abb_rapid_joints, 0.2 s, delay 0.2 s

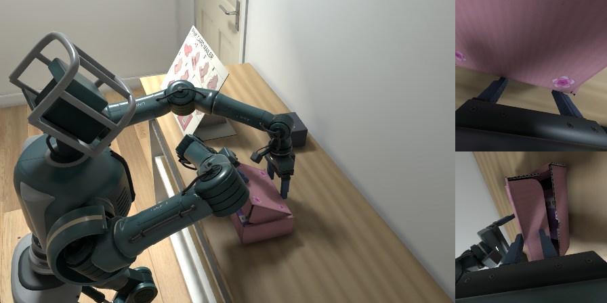R joints 123 14 -111 117 -109 74 18, 458 -6 133, 67 0 -74, -74 1 -67, 32. L joints 104 1 -116 45 -58 79 38, 596 23 62, 0 -9 -100, 1 100 -9, 90. Torso joints 321. Base. Camera 95 -878 989, 27 74 -62, 95 -32 4
T_ROB_R: MoveAbsJ [123.5,13.9,-111.0,117.0,-108.7,73.7,17.9], vmax, fine, tool0;
T_ROB_R: g_MoveTo 32.4;
T_ROB_L: MoveAbsJ [103.6,1.0,-116.3,45.2,-57.8,78.8,37.7], vmax, fine, tool0;
T_ROB_L: g_MoveTo 90.1;
Set_torso [321.2];
Set_base [0.0,0.0,0.0];

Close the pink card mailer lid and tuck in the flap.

T_ROB_R: MoveAbsJ [120.8,12.2,-113.3,118.3,-113.1,74.0,22.4], vmax, fine, tool0;
T_ROB_R: g_MoveTo 31.1;
T_ROB_L: MoveAbsJ [103.5,0.9,-116.2,45.1,-57.6,79.0,37.5], vmax, fine, tool0;
Set_base [0.0,0.2,0.0];
